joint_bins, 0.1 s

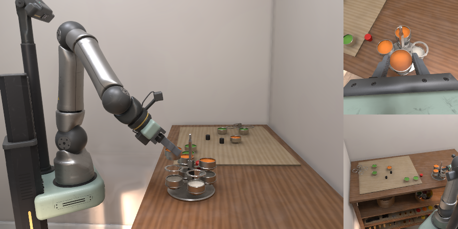R joints 35 4 -42 125 62 52 70, 285 -377 144, 70 -10 -71, -14 -99 0, 52. Torso joints 388. Base. Camera -73 -1094 406, 44 88 -19, 89 -45 -3

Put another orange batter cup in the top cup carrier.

129 130 128 129 130 128 125 100 128 128 128 128
